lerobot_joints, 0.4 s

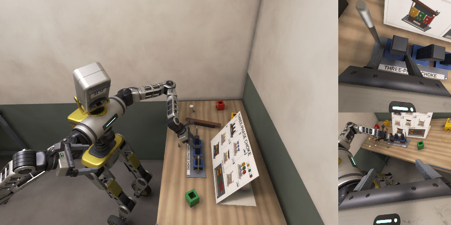R joints 94 109 -45 127 -30 79 -17, 246 -263 395, 38 72 -58, 83 -54 -13, 110. L joints 83 54 -101 117 -138 77 94, 490 252 56, 54 21 -81, 36 -93 0, 61. Torso joints 419. Base. Camera 779 -536 988, -38 68 -63, 90 43 -8
{"right_j1.pos": 93.8, "right_j2.pos": 108.8, "right_j3.pos": -44.7, "right_j4.pos": 127.3, "right_j5.pos": -30.0, "right_j6.pos": 79.1, "right_j7.pos": -16.5, "right_grip.pos": 100, "left_j1.pos": 82.5, "left_j2.pos": 54.1, "left_j3.pos": -100.9, "left_j4.pos": 116.7, "left_j5.pos": -138.5, "left_j6.pos": 77.0, "left_j7.pos": 94.1, "left_grip.pos": 56, "t1.pos": 418.9, "forward.pos": 0.0, "left.pos": 0.0, "turn_left.pos": 0.0}

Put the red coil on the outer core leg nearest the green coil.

{"right_j1.pos": 93.8, "right_j2.pos": 108.7, "right_j3.pos": -44.6, "right_j4.pos": 127.4, "right_j5.pos": -30.1, "right_j6.pos": 79.1, "right_j7.pos": -16.4, "right_grip.pos": 100, "left_j1.pos": 84.1, "left_j2.pos": 58.3, "left_j3.pos": -99.9, "left_j4.pos": 123.2, "left_j5.pos": -137.6, "left_j6.pos": 80.4, "left_j7.pos": 94.4, "left_grip.pos": 56, "t1.pos": 418.9, "forward.pos": 0.0, "left.pos": 0.0, "turn_left.pos": 0.0}
